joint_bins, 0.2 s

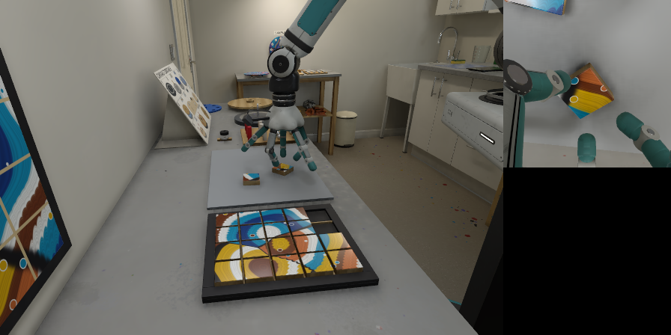R joints 4 33 111 0 37 112, 555 -38 50, 0 0 -100, -44 -90 0, 56, tips 0 -36 146, 113 -37 129, 21 29 146, -21 29 146, -112 -36 130. Torso joints 710. Camera 451 714 364, 23 -88 -41, -97 -24 -4

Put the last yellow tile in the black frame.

128 131 128 128 125 128 90 128 128 128 128 128 128 128 128 128 128 128 128 128 128 128 128
